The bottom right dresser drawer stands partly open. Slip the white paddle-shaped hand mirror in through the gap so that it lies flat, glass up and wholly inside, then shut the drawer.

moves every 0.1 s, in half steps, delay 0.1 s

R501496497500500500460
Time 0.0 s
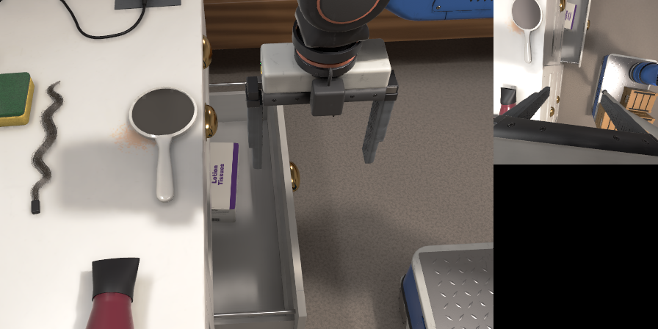C554 R518657362500600500600500504128

R494502502502500499460
R482508510504500501460
R463518522506500500500
R446528534509498501460
R434536542513498502460
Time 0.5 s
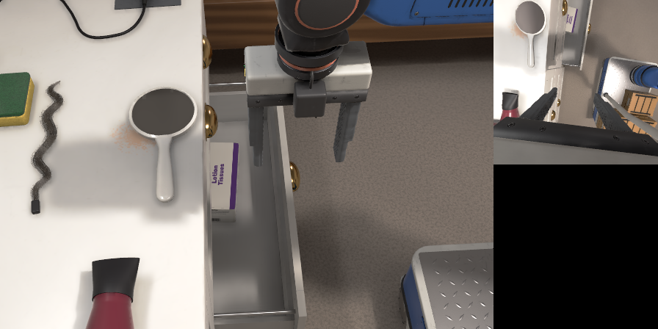C554 R512660366500600503600500505083

R427540546515498501460
R421542548515500501486
R421542548515500501500
R423540548515498501500
R423542548515498501500
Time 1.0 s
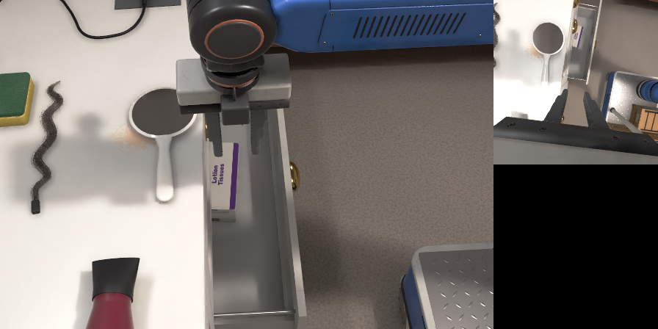C554 R492671379499599515600500506040

R421544548513498502500
R422546546511498503500
R427544542
R434542538504500501500
R449534531
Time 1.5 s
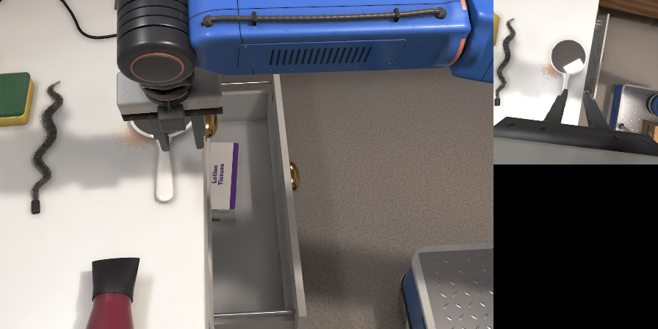C554 R471684391499597523600500507040

R464524520
R482510510
hold
R500496500
hold
hold
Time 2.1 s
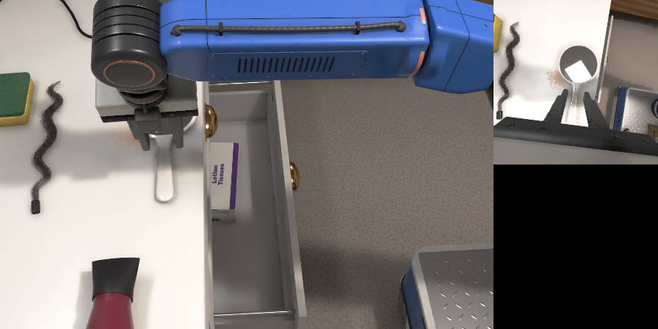C554 R464689395499597524600500507040

hold
R503496497
R505494496
R505492496
hold
hold
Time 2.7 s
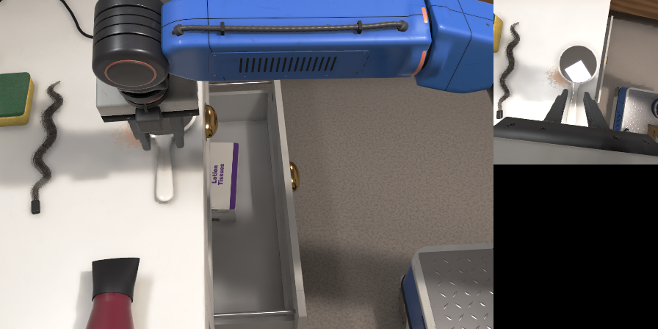C554 R465689395499597524600500507040

hold
R502498499
R500504500
R500506500
R502508499500498500500
R503506501
R501506502
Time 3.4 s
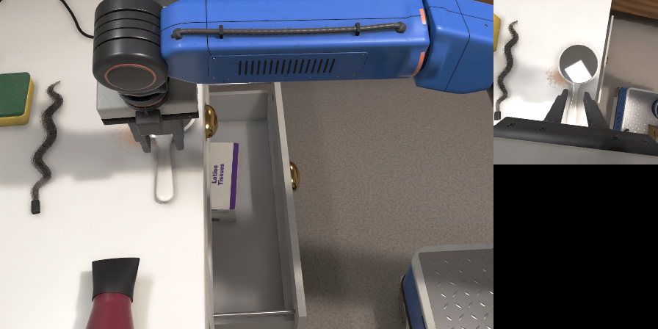C554 R465691395499597524600499508040

R501508502
R502508499
R502506499501498502500
R502506499
R502508499500500500500
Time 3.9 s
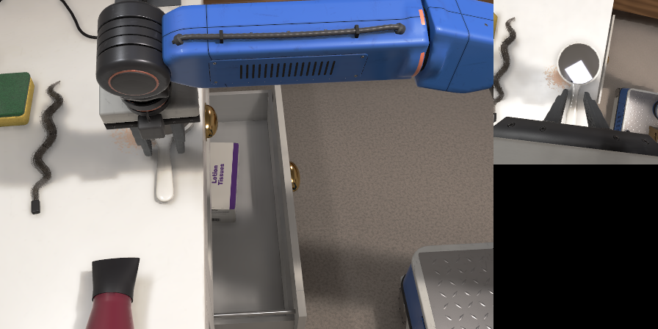C554 R465694396498597524600500508040

R501510497
R501508497
R501506497
R502508499
R502496499
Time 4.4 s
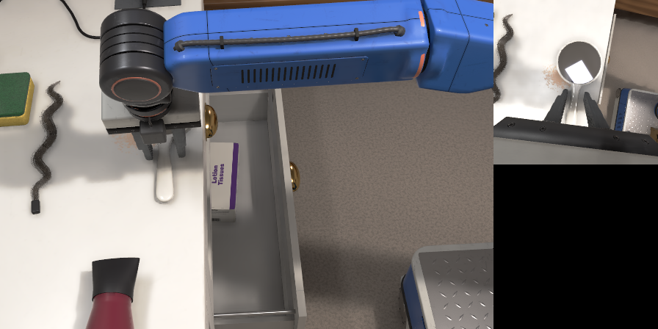C554 R465696396498597524600500508040

hold
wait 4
R501496497
R501496496500500500460
hold
R503496497
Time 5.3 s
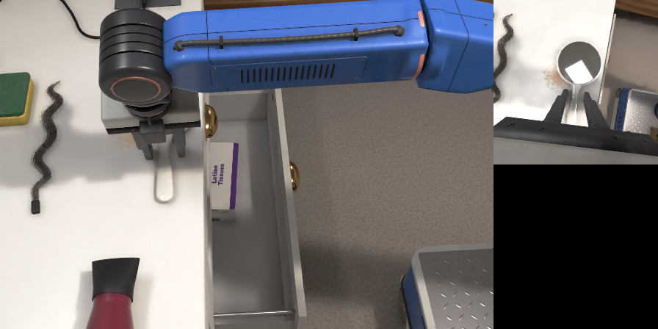C554 R464696396498597524600500508040

hold
hold
hold
R504494499
R513482500
R523466501
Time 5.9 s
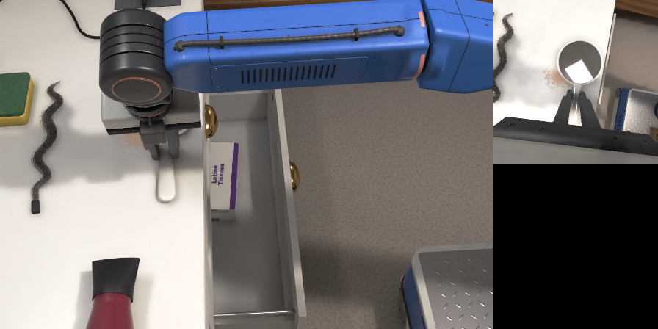C554 R465696395498597524600500509020

R527458500
R525460498
R516476499
hold
R502494499
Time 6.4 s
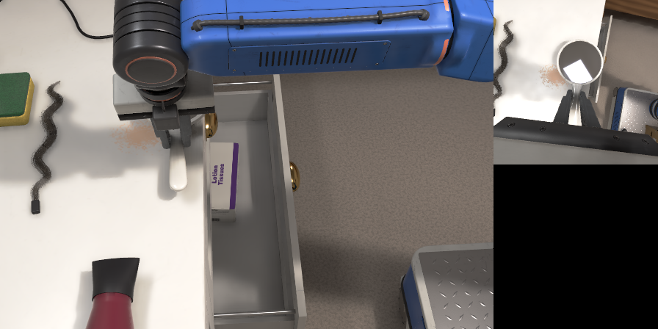C554 R470689396498597524600500509020

hold
hold
hold
R518492509
R538490521
R562484537503502501500
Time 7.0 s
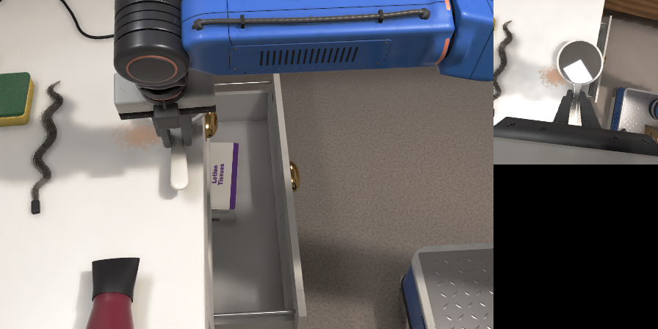C554 R471689397499597524600499508020

R580484548
R592480557500504500500
R597482562500504500500
R597492562502504499500
R590508560502504499500
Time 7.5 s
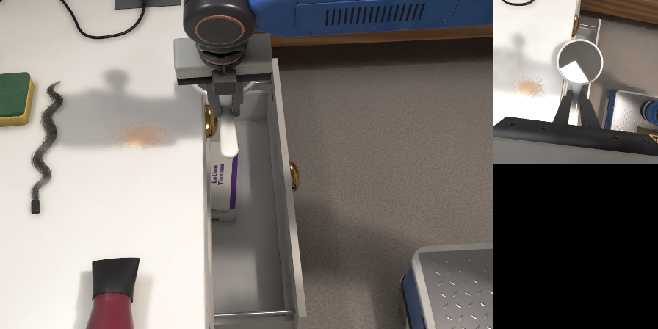C554 R492686410498597524600500506020

R567546546
R540582533
R514604519
R501608508
R494608502
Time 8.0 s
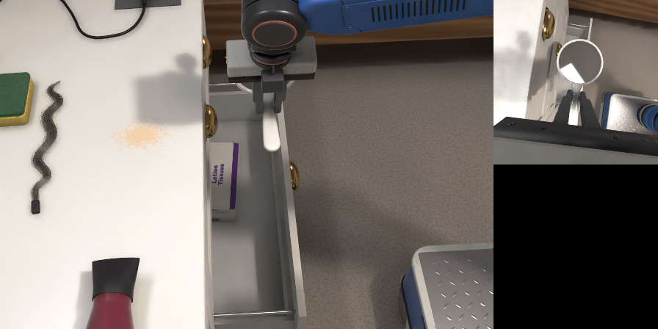C554 R506702421499597524600500504020

R492610502
R493608504
R493610504
R493610504
R495610504
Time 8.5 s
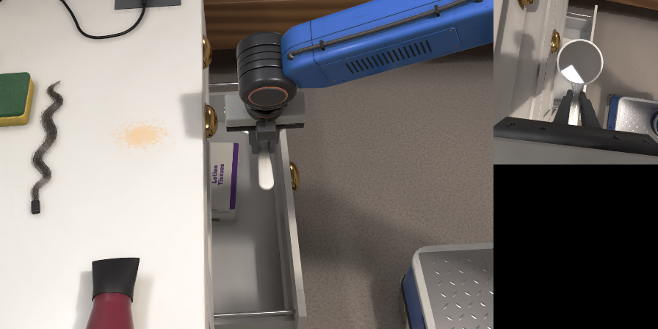C554 R504733423499597524600500504020

R493608504
R493608504
R493610504
R493610504
R493610504
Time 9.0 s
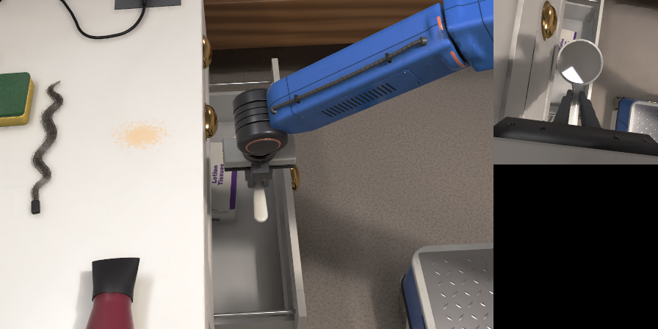C554 R502764424499597524600500504020

R493608504
R495610504
R493610504
R495610504
R497610503
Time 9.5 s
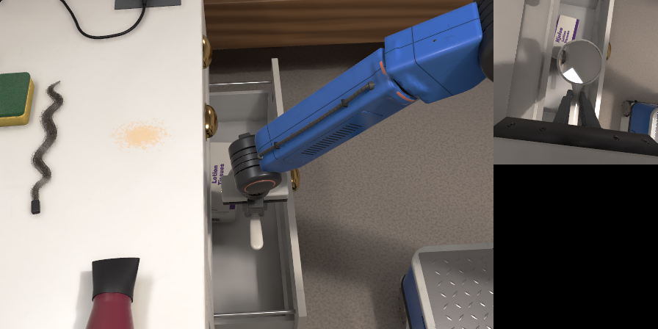C554 R500795426499597524600500504020

R498610501
R498610501
R497608499
R497608499
R498610501
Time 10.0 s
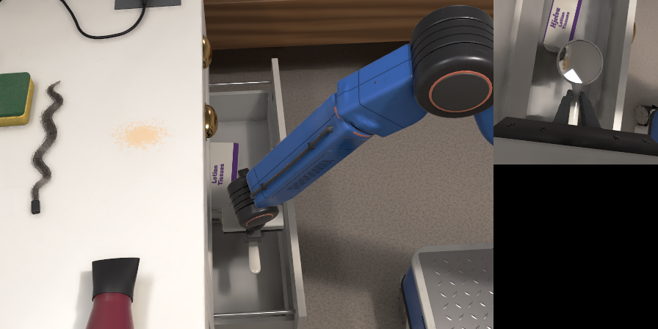C554 R499825426500597524600499504020

R498610501
R498604501
R499596498
R500578500
R500560500
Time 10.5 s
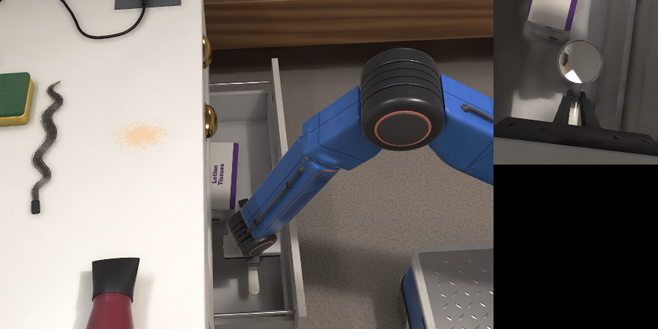C554 R499855426499597524600500504020

R498544501
R500536500
R500518500
hold
hold
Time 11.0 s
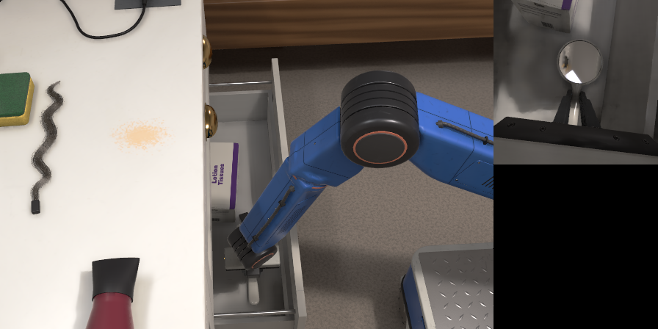C554 R499868426499597524600500504020

hold
hold
R498494501
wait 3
R500498500
R498502501
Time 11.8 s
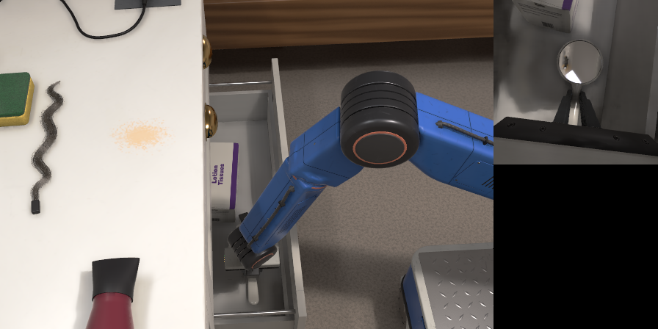C554 R499868426499597524600500504020

R500506500
R500506500
R500506500
R500506500
R500506500
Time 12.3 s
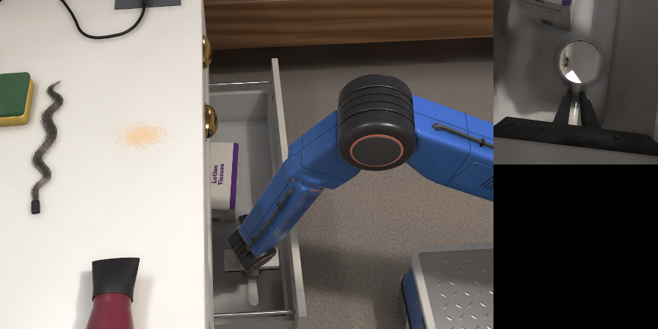C554 R498870426499597524600500504020

R500494500
hold
hold
hold
hold
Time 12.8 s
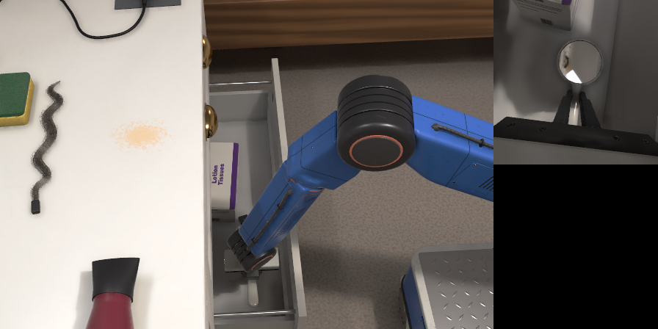C554 R498870426499597524600500504020

hold
R500496500500500500520
hold
hold
R502496499
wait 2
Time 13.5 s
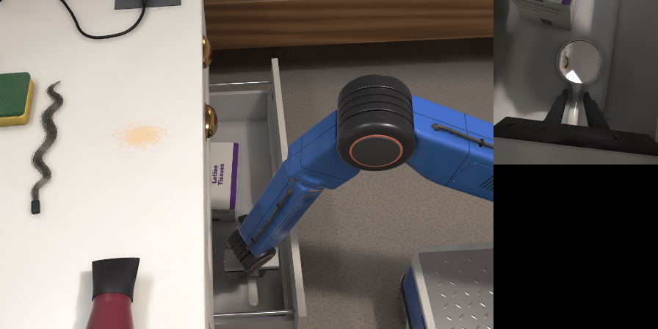C554 R498870426499597524600500504040

R500488500
R500472500
R500446500
R500416500
R500396500
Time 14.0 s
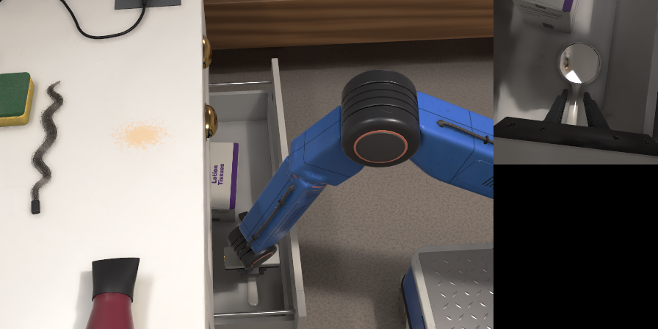C554 R498865426499597524600500504040

R502386499
R503382501
R503380503
R506380505
R506382506
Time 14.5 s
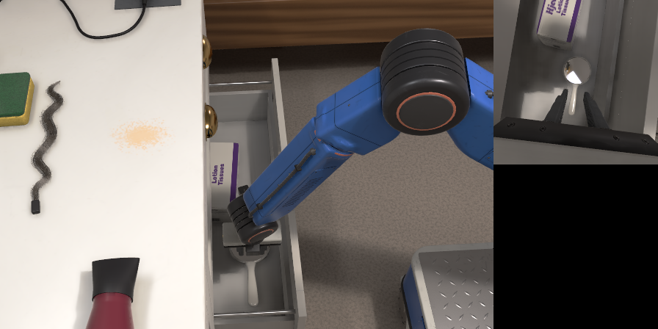C554 R499836427499597524600500504040

R512382511
R524388516
R544400520500500500540
R570424528494500502500
R591450534490500501500
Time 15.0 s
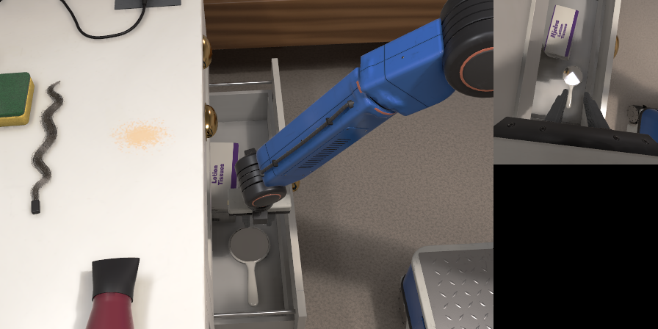C554 R504807430498597524600501504040

R603476539490500501500
R606492538490500501500
R609498539490500501500
R604506536490500501500
R592530534488500502500
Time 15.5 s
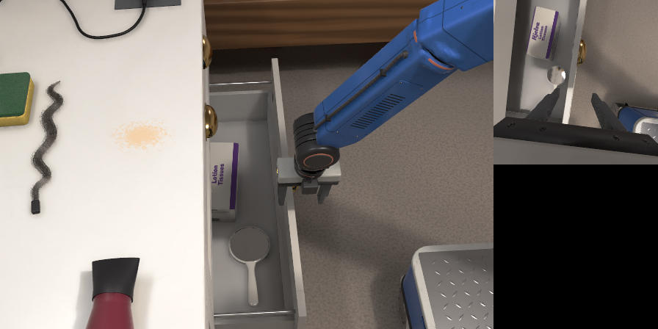C554 R530801440496599515600504505080

R569558526488500502500
R531582513490500501500
R503584501492498502500
R491566499494498502500
R493538498496500501500
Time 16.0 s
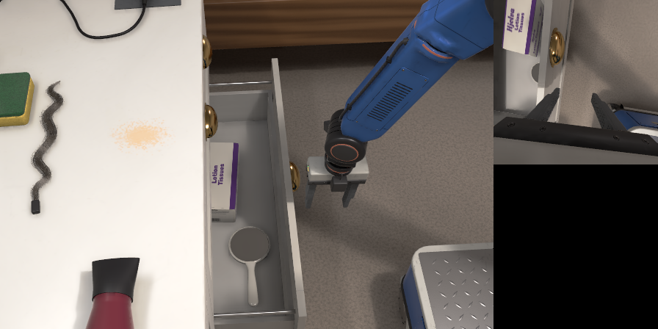C554 R544818445494600505600506505080

R497514499
hold
R500496500
hold
hold
R487496498
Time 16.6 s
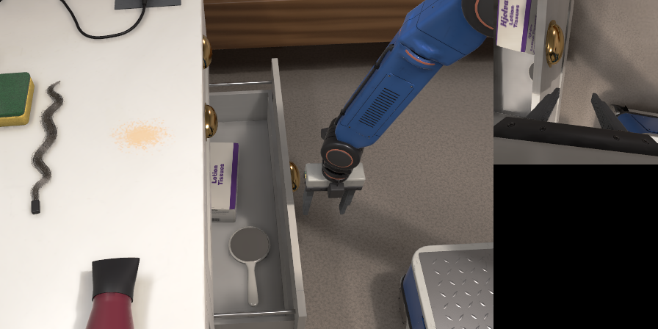C554 R543823445493600503600507505080

R474496498
R466496498
R461496498
R451496497502500506500
R436496497502500512500
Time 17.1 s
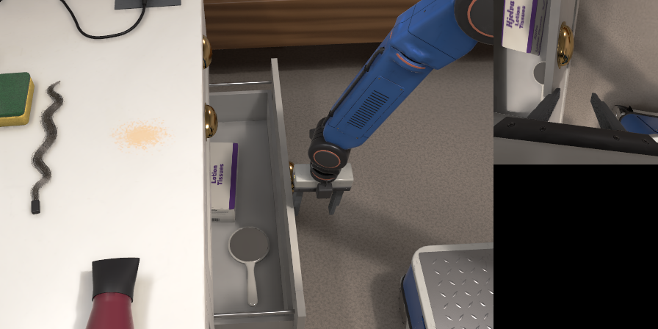C554 R536823445493600503600506505077

R425494496502498514500
R421494496503498516500
R417492495505498517500
R417490495504498518500
R417488495504498518500
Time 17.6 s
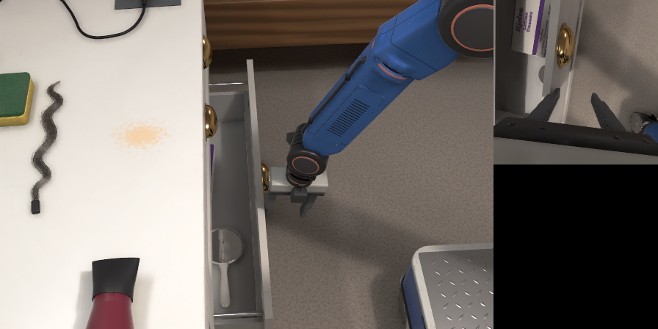C554 R517824444483598506599516505078

R419490496504498518500
R423490495504498518500
R429490495503498516500
R442490495
R455490497
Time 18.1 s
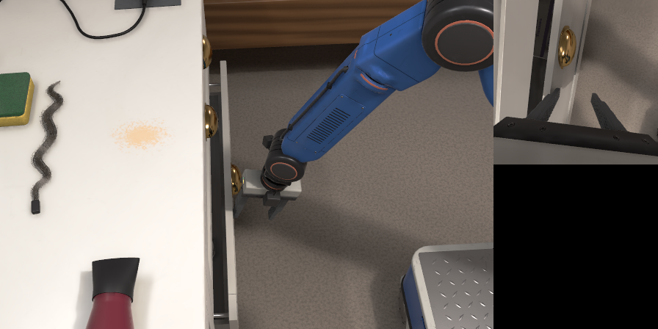C554 R498824443472596508596527507079

R463490497
R470492497
R479492498
hold
R497492499501500504500
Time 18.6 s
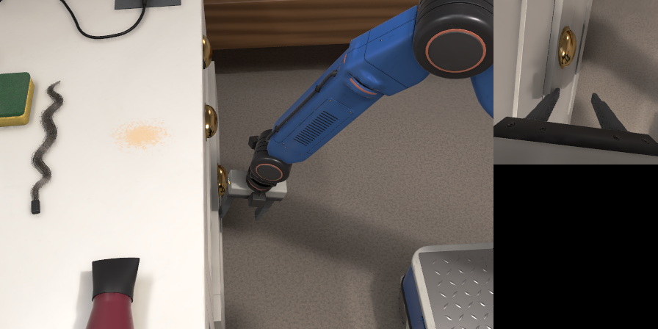C554 R491824443472596508596528507079

hold
hold
hold
R495494497
R491494499
R487494498
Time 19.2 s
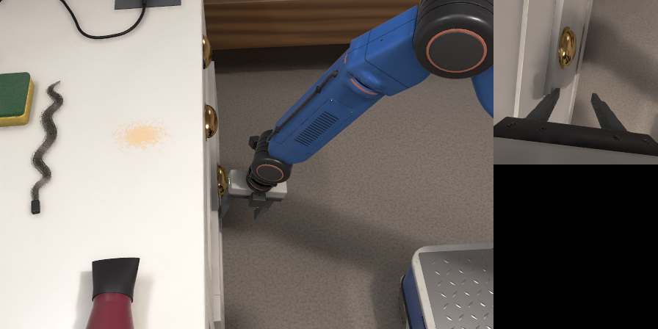C554 R491824443471595508596528507078

R487494498
R489494497
R491496499
R489496499
R489496499
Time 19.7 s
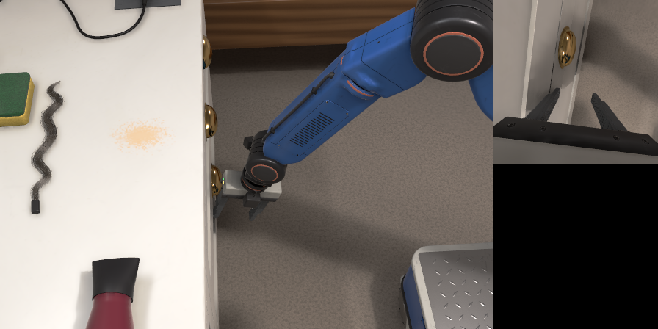C554 R487823443471595508595529507080

R487496500
R500496500500500500500
hold
R500496500501500502500
hold
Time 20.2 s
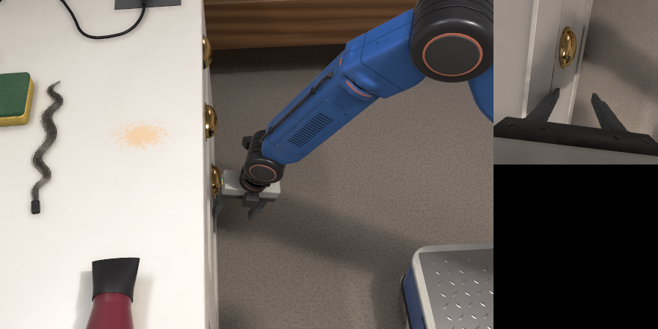C554 R487823443471595508596528507079

hold
hold
R502494499
R515488500
R534480502500500500540
R562468503500500500540
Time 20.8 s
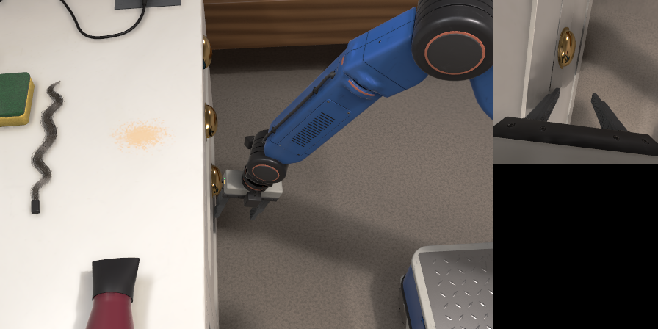C554 R489822443470595509595529507080

R583460503500500500540
R591454503500498500540
R589458503500500500540
R568466504500500500522
R546476500
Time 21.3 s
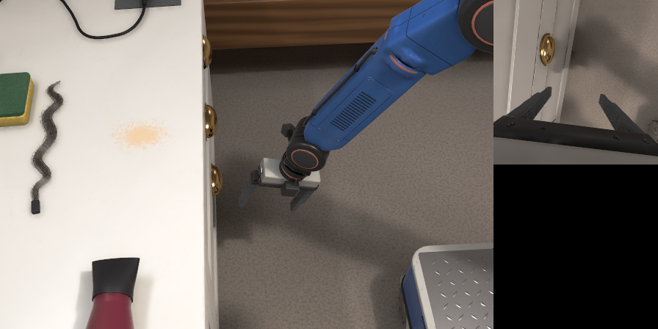C554 R510813444470595509595530507128

R523486501
hold
R502498499
hold
hold
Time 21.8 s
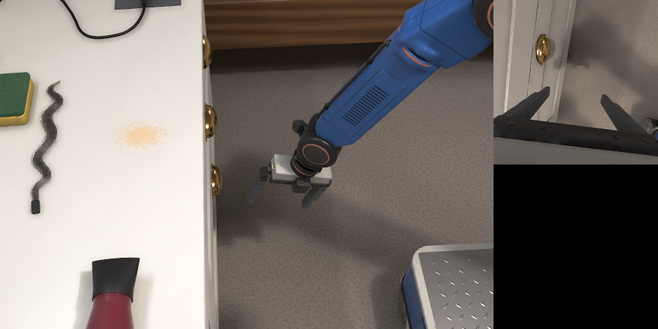C554 R514811444470595508595529507128

hold
R500496500
hold
hold
hold
